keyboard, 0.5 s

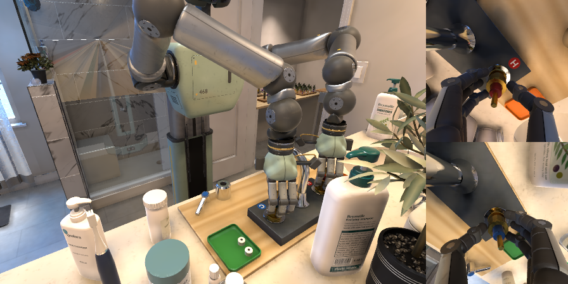R 156 386 460, 0 100 -8, 2 -8 -100, 42, tips 0 -27 144, 23 21 145, 0 32 147, -23 22 145. L 328 386 568, -2 100 -7, 25 7 97, 42, tips 0 27 144, 23 -23 145, 0 -33 147, -23 -22 145. Base. Camera 467, -1 41 91, 100 1 0

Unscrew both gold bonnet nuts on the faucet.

R> d1 e44 x1 thumb 0 1 1 index 0 1 1 middle 0 -4 0 ring 0 1 1 L> d1 s1 e44 thumb 0 0 1 middle 0 5 0 ring 0 1 1
